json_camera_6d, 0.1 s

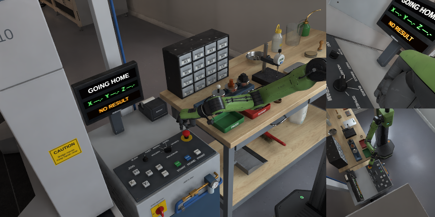R 95 98 1410, -22 71 66, -94 -35 6, 0, tips 21 45 80, 17 48 125, 6 44 74, -10 40 66. Camera 1904, -12 -80 -58
{"arm": {"position": [0.095, 0.098, 1.410], "rotation": [-0.275, 0.607, -0.745, -0.935, -0.348, 0.062], "gripper": 0.000, "thumb": [0.021, 0.045, 0.080], "index": [0.017, 0.048, 0.125], "middle": [0.006, 0.044, 0.074], "ring": [-0.010, 0.040, 0.066]}}

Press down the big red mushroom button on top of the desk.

{"arm": {"position": [0.095, 0.098, 1.410], "rotation": [-0.274, 0.606, -0.747, -0.936, -0.346, 0.062], "gripper": 0.000, "thumb": [0.022, 0.045, 0.080], "index": [0.016, 0.048, 0.125], "middle": [0.006, 0.044, 0.074], "ring": [-0.010, 0.040, 0.066]}}
